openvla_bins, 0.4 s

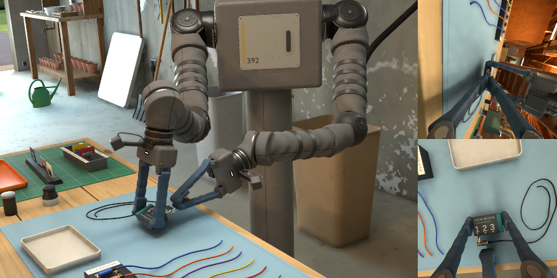R -134 166 1315, -14 98 16, -55 -21 81, 69. L -69 141 1341, -77 48 -42, -30 -85 -43, 0. Camera 564, -5 -96 -29

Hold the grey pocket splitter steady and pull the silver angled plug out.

128 128 128 128 128 128 122 132 129 124 128 127 130 43
